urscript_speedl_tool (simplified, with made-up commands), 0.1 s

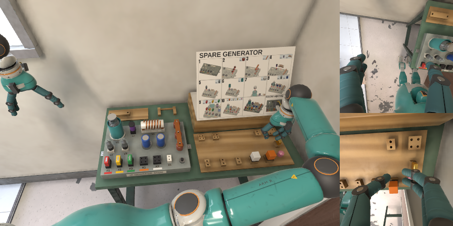R 420 707 492, -1 100 0, 100 1 9, 24, tips 0 -21 145, 12 20 146, -12 20 146. L -461 511 480, 0 100 0, 99 0 17, 126, tips 0 75 145, 12 -74 147, -12 -74 147. Base. Camera 1621, -1 75 66, 100 1 0

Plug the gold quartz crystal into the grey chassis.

right: speedl(in_tool([0.010, 0.122, 0.040, 0.00, 0.00, 0.00]), a=5)
right: rq_move(206)
right: set_thumb([0.000, 0.000, 0.000])
right: set_index([0.000, 0.000, 0.000])
right: set_middle([0.000, 0.000, 0.000])
left: speedl(in_tool([0.000, 0.000, 0.000, 0.00, 0.00, 0.00]), a=5)
left: rq_move(0)
left: set_thumb([0.000, 0.000, 0.000])
left: set_index([0.000, 0.000, 0.000])
left: set_middle([0.000, 0.000, 0.000])
set_base([0.000, 0.000, 0.00])
